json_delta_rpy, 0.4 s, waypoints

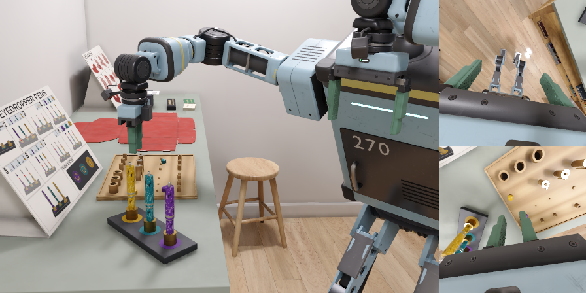R 447 -545 143, 0 0 -100, -83 -56 0, 26. L 363 41 326, 0 0 -100, 0 -100 0, 110. Base. Camera 1083 393 526, -68 -66 -32, -71 71 2

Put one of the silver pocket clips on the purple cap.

{"right": {"position": {"x": -51.5, "y": -64.6, "z": -49.6}, "rotation": {"roll": 0.0, "pitch": 0.1, "yaw": 13.7}}, "left": {"position": {"x": 0.0, "y": 0.0, "z": 0.1}}}
